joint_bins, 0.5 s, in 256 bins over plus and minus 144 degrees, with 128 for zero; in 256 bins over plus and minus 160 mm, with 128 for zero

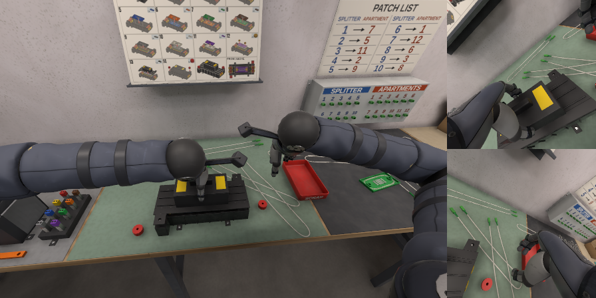R joints 71 68 -60 134 55 -107 90, 446 -310 138, 0 0 -100, 81 -58 0, 38, tips 15 21 124, 24 73 125, 6 73 125, -10 40 66, -22 40 59. L joints 98 9 -96 108 59 -80 88, 474 -89 112, 0 0 -100, -97 26 0, 66, tips 15 -6 125, 24 -87 125, 6 -87 125, -9 -40 58, -21 -40 53. Torso joints 646. Base. Head -20 39. Camera 132 -30 519, 73 -27 -63, -35 -94 0

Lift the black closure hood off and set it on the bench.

128 128 128 128 128 128 128 100 128 128 128 128 128 128 128 128 128 128 128 128 128 128 128 133 131 133 124 135 127 120 135 128 131 129 128 126 128 128 126 129 127 127 128 128 127 127 127 128 128 128 128 128
